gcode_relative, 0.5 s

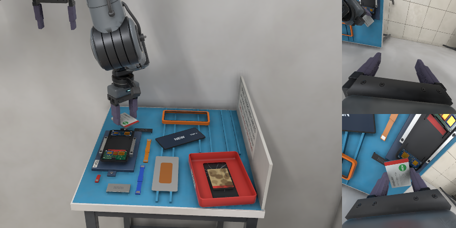R 292 -285 60, 1 0 -100, -71 70 0, 57. L 387 -65 340, 0 0 -100, 0 100 0, 94. Base. Camera -737 -472 655, 87 3 -49, 4 -100 2

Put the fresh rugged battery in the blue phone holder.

T1 G91 G1 X-82.4 Y4.6 Z-1.5 A0.2 B0.1 C-36.4 S52.2
